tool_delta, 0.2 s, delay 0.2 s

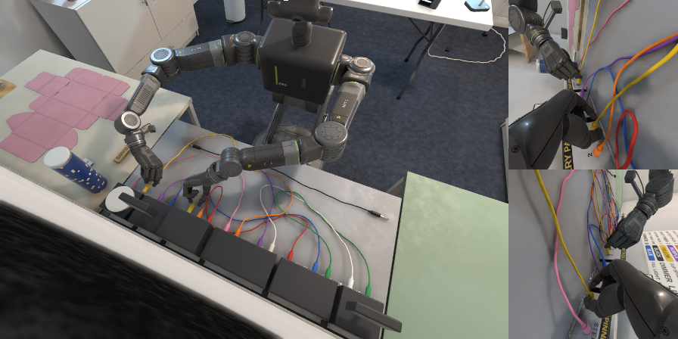R -410 753 377, -27 74 -61, 92 0 -40, 9, tips 16 30 124, 16 64 126, 6 44 73, -10 40 66, -22 39 59. L -233 753 298, -27 74 -61, 91 0 -41, 9, tips 15 -30 124, 15 -63 125, 7 -43 74, -10 -40 66, -21 -38 59. Base. Camera 789, -3 87 49, 100 3 0

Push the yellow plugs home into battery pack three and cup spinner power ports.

R500499500501500501494t499504500i500495500m500500501r500500500l500500500 L500500500500500500494t500496500i501505500m500500500r500500500l500500500
